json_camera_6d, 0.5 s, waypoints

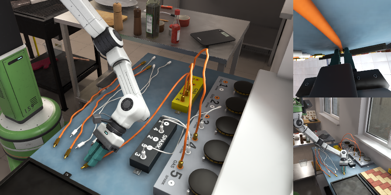R -186 210 875, -61 79 -3, 64 47 -60, 15. Base. Camera 721, 1 -79 -61
{"arm": {"position": [-0.186, 0.210, 0.875], "rotation": [0.463, 0.388, 0.797, 0.643, 0.472, -0.604], "gripper": 0.015}, "base": [0.000, 0.000, 0.000]}

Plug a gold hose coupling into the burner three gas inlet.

{"arm": {"position": [-0.187, 0.205, 0.871], "rotation": [0.470, 0.385, 0.794, 0.642, 0.468, -0.607], "gripper": 0.000}, "base": [0.000, 0.000, 0.000]}
